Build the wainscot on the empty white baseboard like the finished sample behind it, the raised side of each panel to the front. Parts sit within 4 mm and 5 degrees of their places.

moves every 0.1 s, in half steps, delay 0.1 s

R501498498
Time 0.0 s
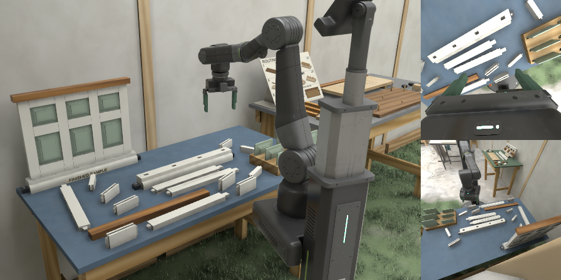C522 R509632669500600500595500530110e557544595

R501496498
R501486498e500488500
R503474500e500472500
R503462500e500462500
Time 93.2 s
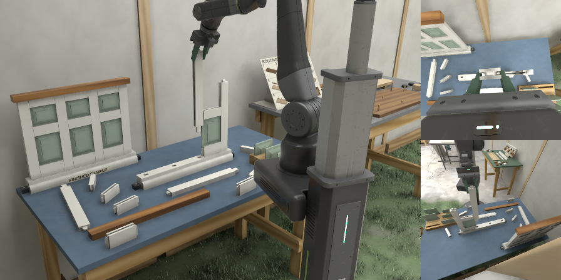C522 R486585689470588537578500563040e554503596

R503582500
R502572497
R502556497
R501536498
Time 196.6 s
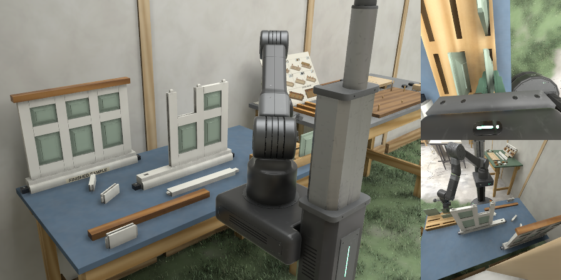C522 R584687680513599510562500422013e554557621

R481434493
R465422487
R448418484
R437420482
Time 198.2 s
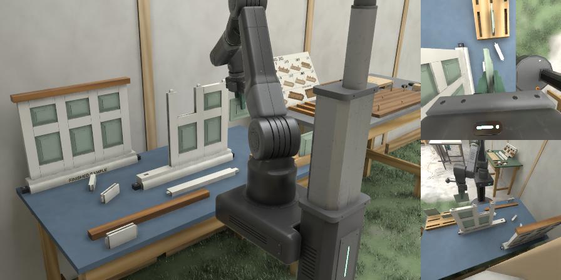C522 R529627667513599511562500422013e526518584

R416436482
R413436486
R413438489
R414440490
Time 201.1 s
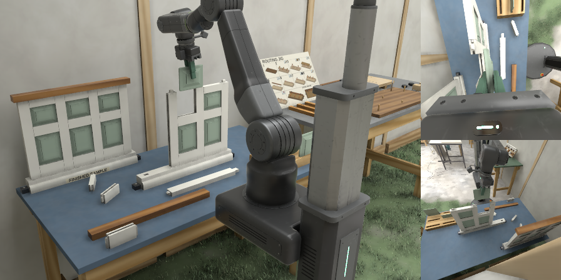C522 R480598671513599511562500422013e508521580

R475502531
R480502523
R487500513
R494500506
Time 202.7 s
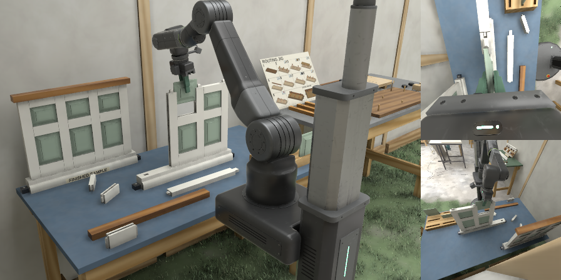C522 R474616678513599511562500422013e501531590

R502552499
R501540497
R501526497
R501516497
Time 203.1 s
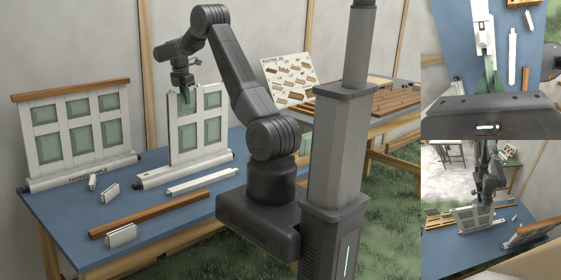C522 R474627678513599511562500422013e499534593

R501512497
R501510497
R502508499
R502504499
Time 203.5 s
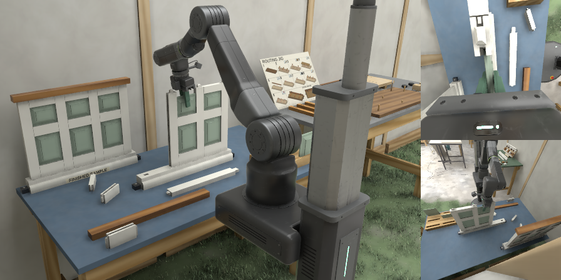C522 R474630678513599511562500422013e499535593

hold
hold
R501504497500500500516
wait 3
R502504499
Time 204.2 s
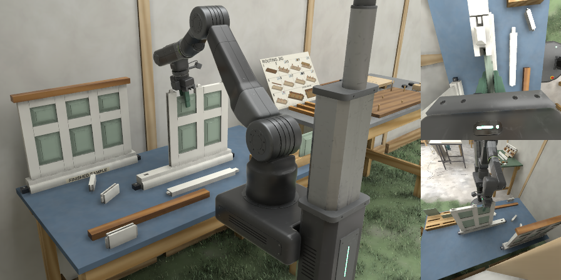C522 R474630678513599511562500422018e499536594

hold
R501488497
R501474497
R501454497
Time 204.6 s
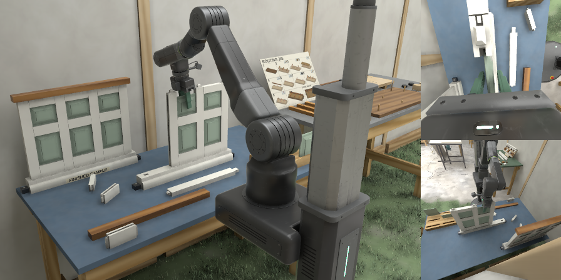C522 R474630678513599511562500422029e499535594

R502434499
R499414498502498499507
R494400494502496499500
R480400492502492496500
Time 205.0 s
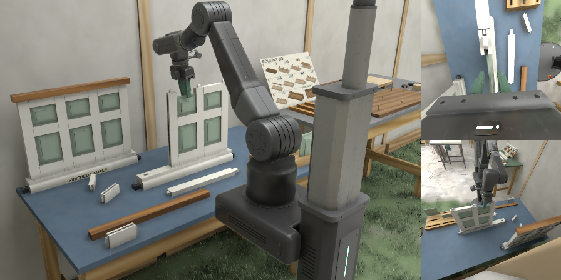C522 R474617678513598511563500422029e501531590

R464412486504488495500
R444440478504484495500
R425470471504484495500
R414502469504482495500
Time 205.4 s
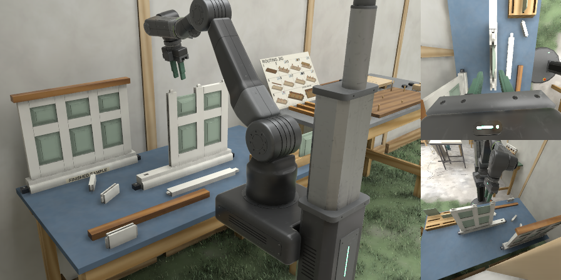C522 R466598676515598515569500428036e499528585

R408528468507480496500
R408544468508478494500
R413554467507476496500
R417558469507474496500
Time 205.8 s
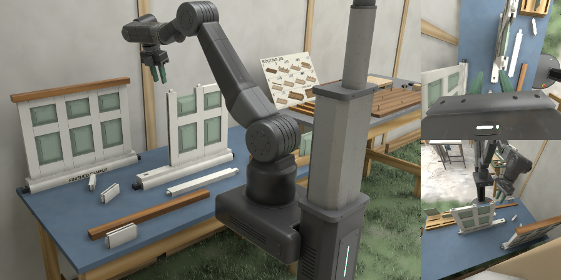C522 R446603669516596521579500439036e488532581

R418564471509474496500
R418566471509474496500
R421568472509474496500
R423570475511474498500
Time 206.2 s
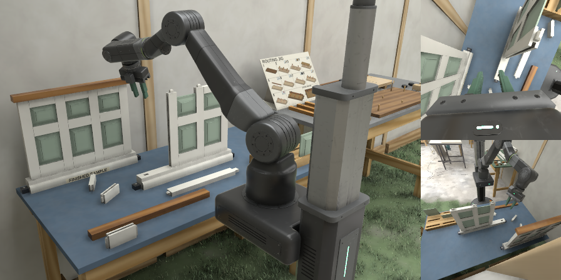C522 R427617663515594530590500456036e478539578

R424572474511474498500
R424572474511474498500
R426574475511474498500
R428576476509474499500
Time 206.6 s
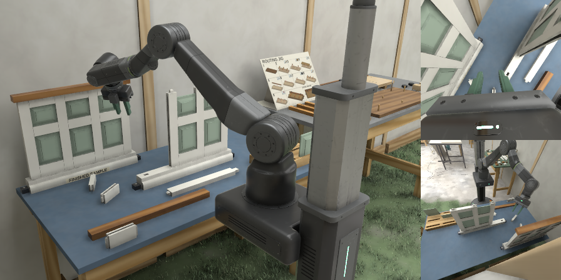C522 R410633657511591540597500475036e467548575

R428576476510474501500
R431578476510476501500
R434582477510478501500
R439586481508478502500
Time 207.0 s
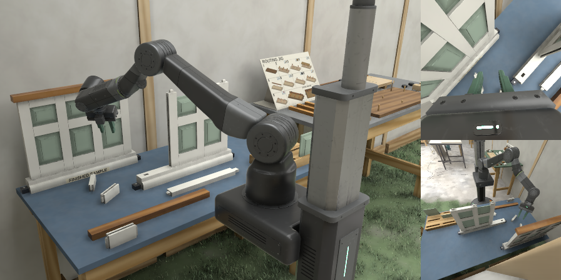C522 R393651652503588548600500494036e457561572

R443588480508478502500
R450590483508480502500
R458592485506484501500
R470584491504488502500
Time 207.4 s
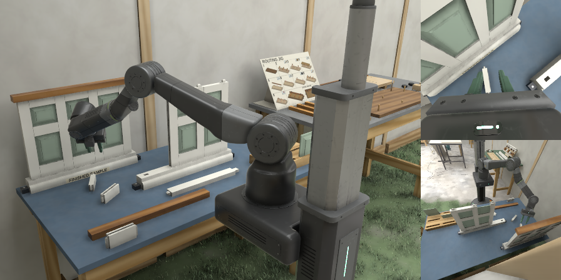C522 R380671647495584553600500510036e449578570

R482568495504490502500
R492550496
R498532497
R500518500
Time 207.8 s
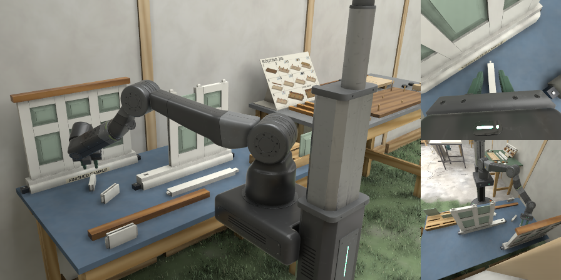C522 R375687646491583555599500517036e446591570

R503506501
hold
hold
hold
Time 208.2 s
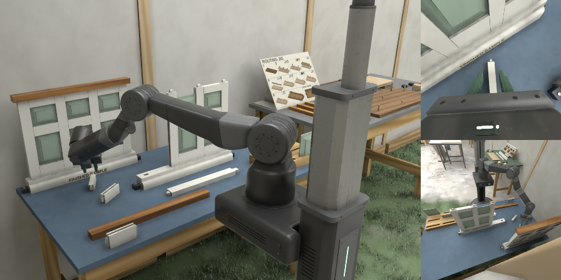C522 R375690646491583555599500517036e445594570

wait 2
R504496499
hold
R503498501
hold
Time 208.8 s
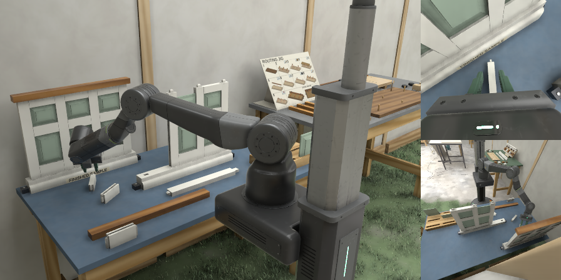C522 R375689646491583555599500517036e446593570

R503500501
R504508499
R503520498
R503536498
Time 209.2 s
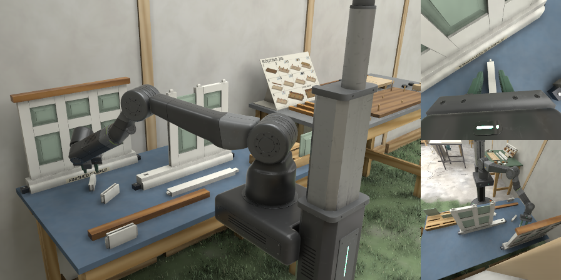C522 R375691646491583555599500516036e445594570

R502544499
R503546498
R503540498
R503528498
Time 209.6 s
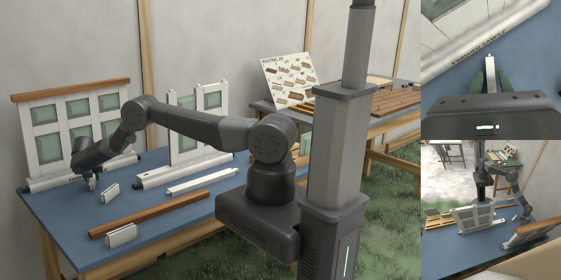C522 R375701646491583555599500516036e445602571

R502518499
R502506499
hold
hold
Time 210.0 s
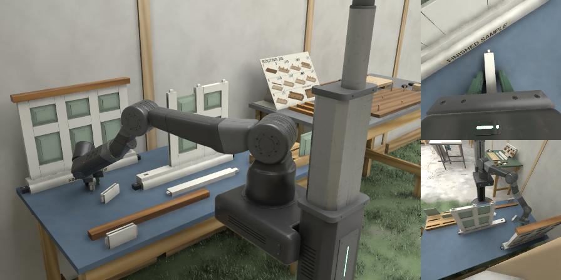C522 R375705646491583555599500516036e445607571

R503498501500498500465
hold
hold
hold
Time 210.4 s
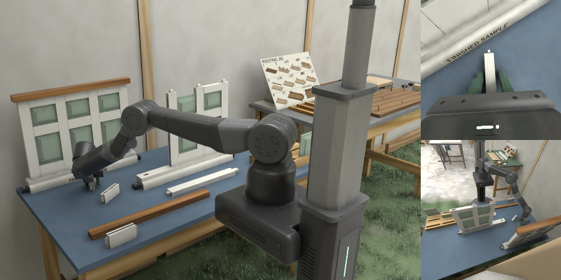C522 R375705646490583555598500517036e445606571

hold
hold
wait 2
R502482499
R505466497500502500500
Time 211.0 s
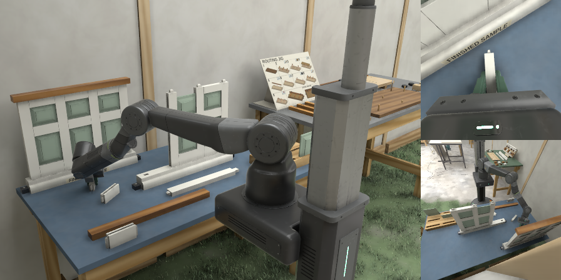C522 R375705646490583555598500517020e445606571

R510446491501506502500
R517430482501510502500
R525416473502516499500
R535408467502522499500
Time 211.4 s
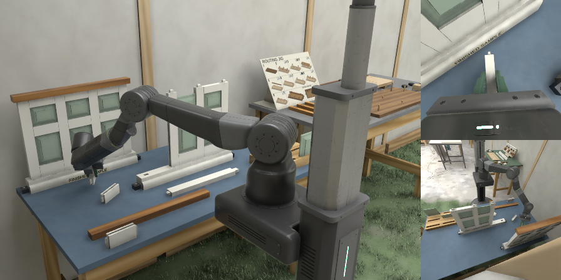C522 R377692643493583556599501512021e445594570

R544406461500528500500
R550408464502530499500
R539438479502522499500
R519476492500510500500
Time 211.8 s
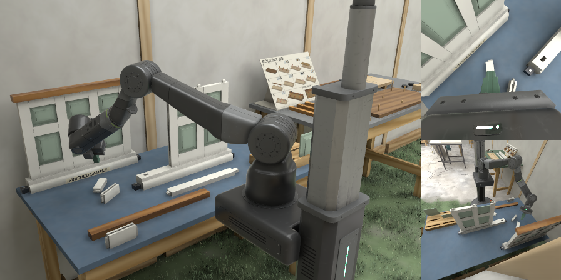C522 R386672635504582558600500492000e448574564

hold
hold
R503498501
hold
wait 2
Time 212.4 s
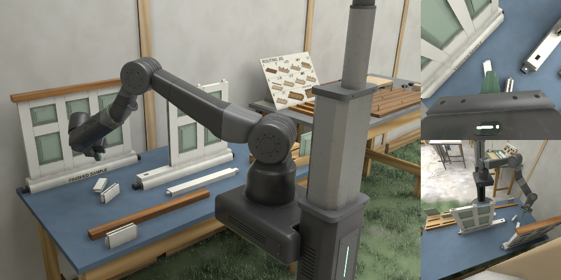C522 R387672635506582557600500490000e448571563

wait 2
R507500503496504501540
R511504505489510502540
R514510507482520505540
R514512507475528505540
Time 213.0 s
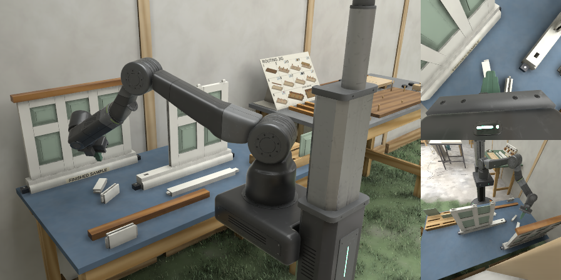C522 R389673636508585552599501485000e449572564

R515514504467536508540
R514516503461544514540
R511514502460546520540
R510514501461546521540
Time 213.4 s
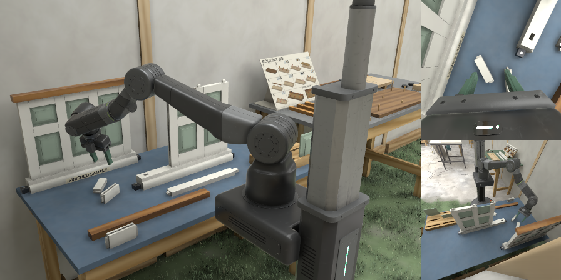C522 R391676637511596525590501456072e450577571

R507514500464546525529
R504516499466546528500
R503514501468546531500
R499512503470548535500
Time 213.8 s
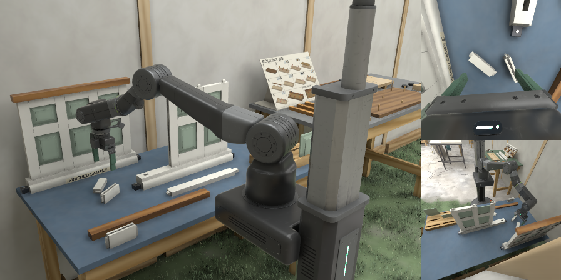C522 R392680637496600497569501427110e454580581

R498512504474548537500
R496512505478546539500
R496512505482546541500
R494514506485546542500
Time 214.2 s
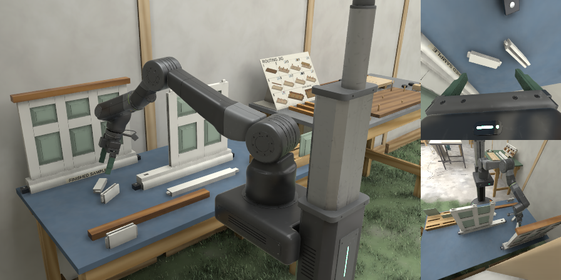C522 R391684638464592486538500408110e461575588

R494512506489542541500
R496514505493536536500
R497510507497530528500
R498508504498524523500
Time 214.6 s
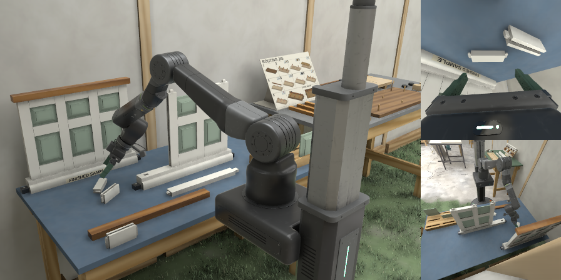C522 R390687640437577495508500400110e466572593

R499508503498516516500
R501508502500508507500
R500504500501504504500
hold
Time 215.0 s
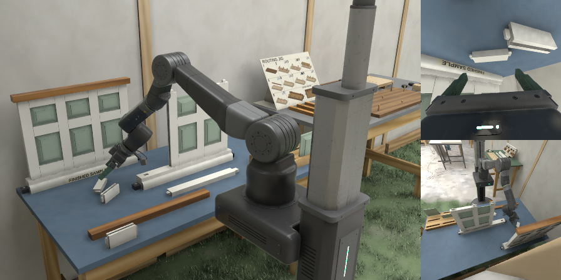C522 R389689641429571502498500400110e468572595

hold
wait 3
R501498497
R499498496
hold
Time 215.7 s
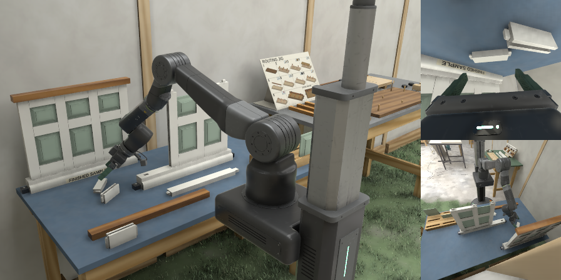C522 R389689640429570502497500400110e468572595

hold
hold
R502506499
R502516499
R499524498
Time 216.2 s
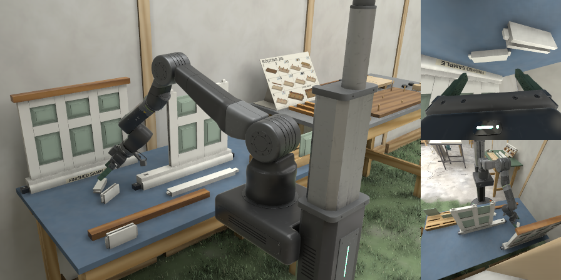C522 R389690640429570502497500400110e467573595

R494528499
R490530499
R487532499
R486526500
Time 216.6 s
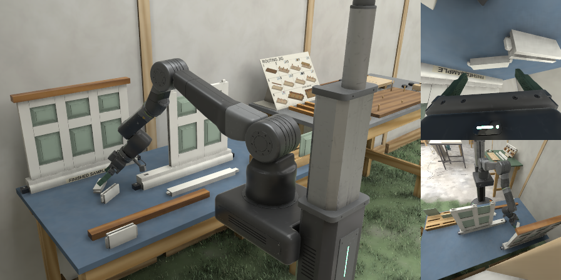C522 R387696640429570502497500400110e466579596

R487522499
R490514499
R494508499
R497502499
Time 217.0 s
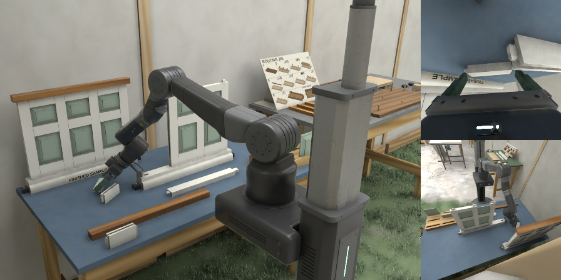C522 R384702640429570502497500400110e464585596

hold
hold
R502500499500498500460
R502500499500498500460
R502500499500500500460
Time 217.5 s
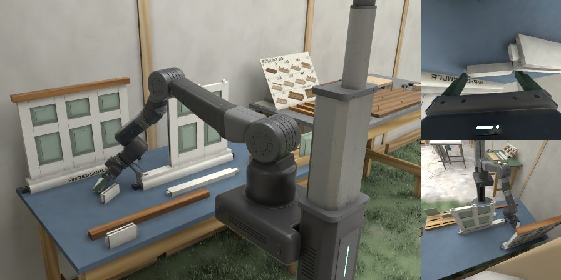C522 R384702640429570502498500400110e463585596

hold
R502500499500500500460
R502500499499500498490
R502500499499500498490
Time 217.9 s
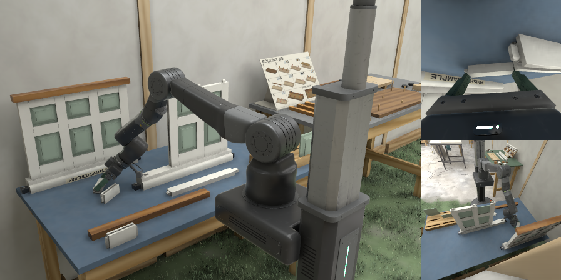C522 R384702640429570502498500400098e463585596

R502500499500500500490
hold
hold
hold
